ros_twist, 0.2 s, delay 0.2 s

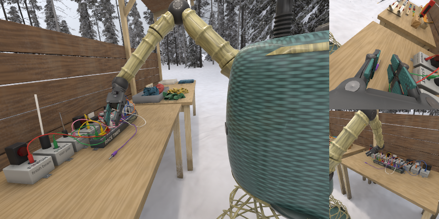R 684 -10 155, -16 78 -60, 96 26 8, 31. Base. Camera 251 591 368, 28 -92 -26, -96 -26 -9

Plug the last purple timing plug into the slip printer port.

twist: {linear: {x: -0.018, y: 0.028, z: -0.157}, angular: {x: 0.29, y: 0.19, z: -0.32}}
gripper: {position: 0.031}
cmd_vel: {linear: {x: 0.000, y: 0.000}, angular: {z: 0.00}}
